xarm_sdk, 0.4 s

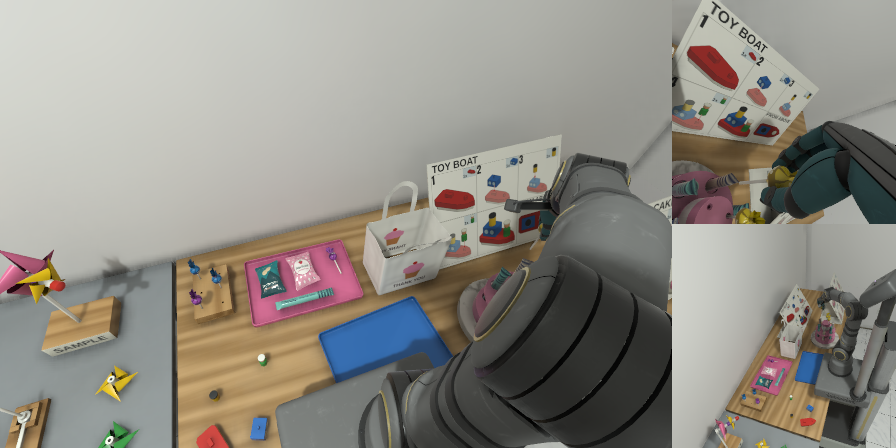R 257 -362 315, -15 -14 -98, 69 -72 0, 17, tips 13 25 105, 18 55 105, 3 54 105. Base. Camera 13 132 772, 63 -22 -75, -33 -94 0
arm.set_servo_cartesian([256.9, -362.0, 315.1, -179.8, 11.6, 44.0])
arm.set_gripper_position(175)
arm.move_thumb(12.9, 25.4, 104.6)
arm.move_index(17.5, 55.1, 105.0)
arm.move_middle(2.9, 54.2, 105.2)
base.move(0.0, 0.0, 0.0)

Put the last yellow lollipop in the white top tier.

arm.set_servo_cartesian([237.7, -373.4, 254.8, -180.0, 11.7, 43.3])
arm.set_gripper_position(141)
arm.move_thumb(13.0, 27.4, 104.2)
arm.move_index(17.5, 54.3, 104.6)
arm.move_middle(3.0, 53.9, 104.9)
base.move(0.2, 0.2, 0.0)
